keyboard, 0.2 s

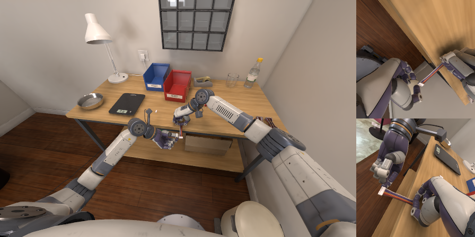R 13 510 447, -2 100 -4, -98 -1 17, 0, tips 17 41 106, 19 50 107, 6 45 63, -10 43 56, -22 42 51. L 6 512 354, 99 13 -7, 12 -97 -21, 6, tips 18 -32 106, 18 -63 108, 6 -43 74, -10 -41 66, -22 -39 59. Head 8 46. Camera 1247, 0 71 70, 100 0 0

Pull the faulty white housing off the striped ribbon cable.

L> d6 f1 s1
